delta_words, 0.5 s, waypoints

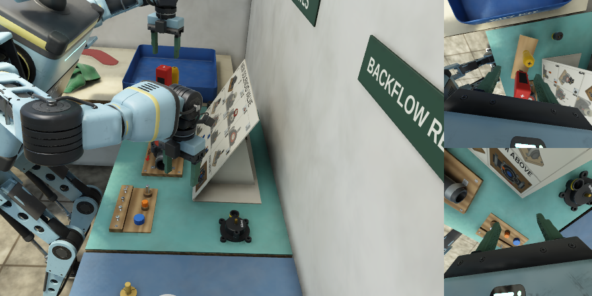R -59 603 799, 0 100 0, 83 0 -56, 75. L -158 453 1285, 0 100 0, 94 0 -34, 69. Base. Camera 703, 4 54 84, 100 -8 0

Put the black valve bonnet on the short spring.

R right 60 down 8 near 70 ccw 36 L down 1 close 1 B500500500
